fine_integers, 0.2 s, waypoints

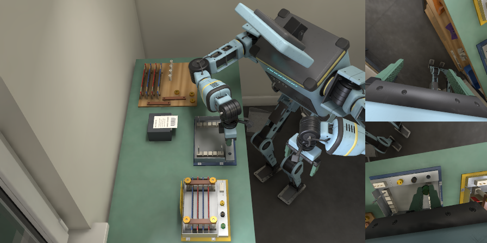R 502 5 109, 0 -1 -100, 61 79 -1, 16. L 429 317 201, -1 0 -100, 0 -100 0, 110. Base. Camera 1243 713 1445, -38 -53 -76, -76 64 -7
50179,498,10935,-10141,-29728,211,1650,42950,31731,20102,31367,18,-114,11000,0,0,0

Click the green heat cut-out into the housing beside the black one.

50340,1468,7935,-10185,-29775,96,0,42945,31665,20153,31365,18,-102,11000,0,5,-1
